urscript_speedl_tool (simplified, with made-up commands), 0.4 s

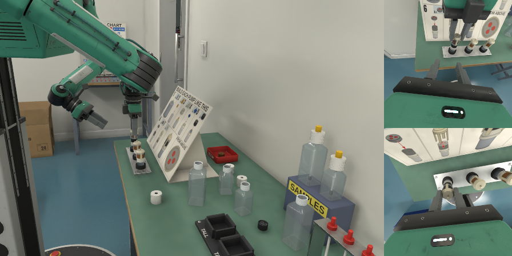R -230 401 1155, -1 100 -1, 32 -1 -95, 30. L -363 378 1169, 81 58 5, 6 0 -100, 42. Base. Camera 1280, 1 31 95, 100 -3 0

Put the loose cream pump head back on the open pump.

right: speedl(in_tool([0.001, -0.001, 0.031, 0.00, 0.00, 0.00]), a=5)
right: rq_move(208)
left: speedl(in_tool([0.000, 0.000, 0.000, 0.00, 0.00, 0.00]), a=5)
left: rq_move(158)
set_base([0.000, 0.000, 0.000])
